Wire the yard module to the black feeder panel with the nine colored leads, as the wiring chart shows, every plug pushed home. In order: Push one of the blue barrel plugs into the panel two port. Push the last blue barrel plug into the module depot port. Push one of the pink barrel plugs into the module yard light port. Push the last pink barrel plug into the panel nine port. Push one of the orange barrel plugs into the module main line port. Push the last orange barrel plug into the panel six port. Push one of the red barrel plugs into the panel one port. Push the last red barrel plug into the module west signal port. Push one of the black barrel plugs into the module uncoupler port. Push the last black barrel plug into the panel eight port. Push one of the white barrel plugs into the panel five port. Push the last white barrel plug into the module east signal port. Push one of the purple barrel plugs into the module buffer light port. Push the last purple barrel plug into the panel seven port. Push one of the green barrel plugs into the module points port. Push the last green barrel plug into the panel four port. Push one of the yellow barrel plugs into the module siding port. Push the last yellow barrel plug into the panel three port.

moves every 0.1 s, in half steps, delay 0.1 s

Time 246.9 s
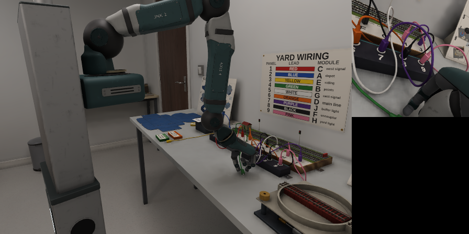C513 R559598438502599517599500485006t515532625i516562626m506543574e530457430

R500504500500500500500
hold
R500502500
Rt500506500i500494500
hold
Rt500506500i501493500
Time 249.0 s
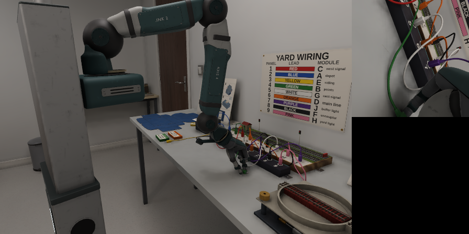C513 R559599439526591467579499561001t516535625i516558626m506543572e530461436

R492508504471466472500
R490510502471468469500
R492510501472472467500
R492510501474476469500
R494508501477480471500
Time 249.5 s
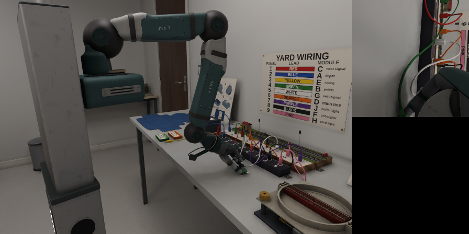C513 R558599439555572459560499580001t515534625i516558626m506543572e531472439

R497506500485488480500
R497504500
hold
hold
R499466502502500501500t500505499i501495499
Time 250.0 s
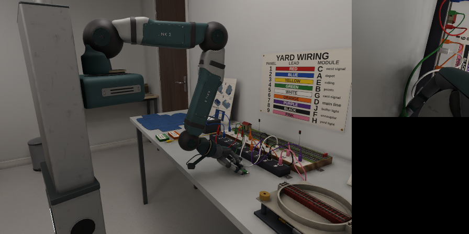C513 R558600439569558457553500585002t515534625i516558626m506543572e531480440

R496432505507502503500t501509498i502491497m500500498
R485420519524510509500t501511497i502489496m500500497
R472428531541518516500m500500497
R466434539550522518500t501511496i501489496m500500497
R464440541553524520500m500500497
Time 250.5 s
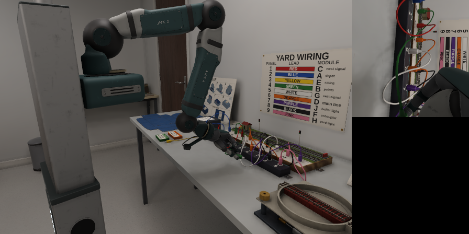C513 R553584444560572466560487579000t515535625i516557626m506544570e530464442

R467444540553526520500t501511497m500500497
R470448540552526522500
R474454538551526523500i502490497m500500497
R477462535551528523500
R481468533549530522500
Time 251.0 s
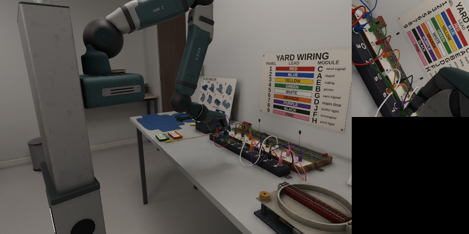C513 R545572454541591490579471554000t515535625i516557626m506544566e523445447

R486474530548532524500m500501498
R490480528547532525500
R494486526547534525500
R498492524545534524500
R502496523545536524500
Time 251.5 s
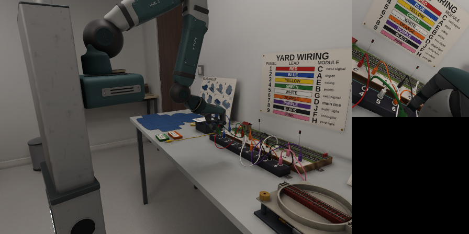C513 R541566464521594525596476512001t515535625i516557626m506545563e518437449

R509502528545536524500
R518508535542534524500
R542520553533524519500
R569530567524514515500t502510497i501491497m500500499
R583538575514504509500t502511497i501490497
